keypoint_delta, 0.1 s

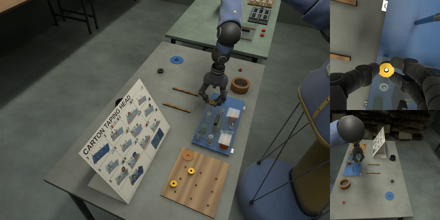R 236 803 827, 0 100 0, 97 0 -26, 16, tips 0 -20 176, 15 18 178, -15 19 178. Base. Camera 903, 0 73 69, 100 0 0

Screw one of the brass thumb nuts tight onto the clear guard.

R500500501518500504482501496t500512496i500491497m500490496 B500500500
